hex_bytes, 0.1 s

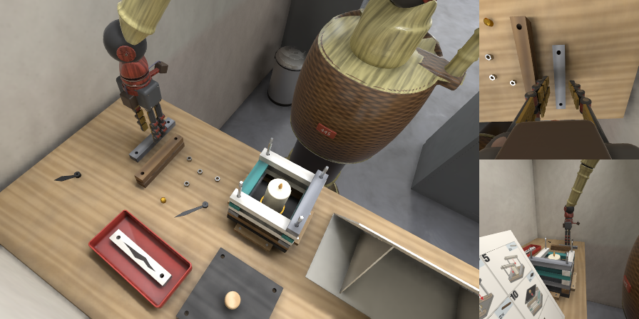R -199 637 509, 1 100 0, -86 0 52, 44. Base. Camera 695, 7 83 55, 100 -8 0

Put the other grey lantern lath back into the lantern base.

80480584A800800800AA3800800800
